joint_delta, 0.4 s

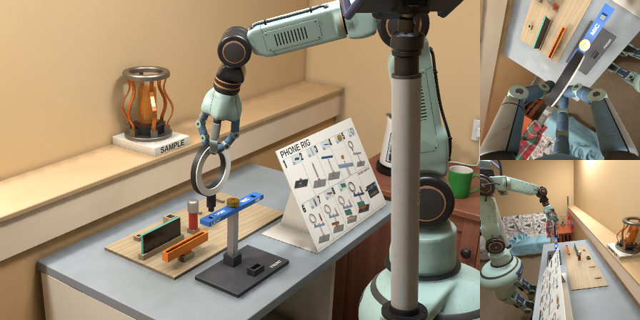R joints -28 2 100 -11 60 -147, 429 187 1216, 26 0 -97, -97 2 -26, 10, tips 0 -17 146, 6 9 142, -5 9 142. Torso joints 307. Base. Camera -494 1313 1719, 56 -75 -34, -80 -60 1

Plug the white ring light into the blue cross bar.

R497503508492492508511t500531481i477481478m524480477
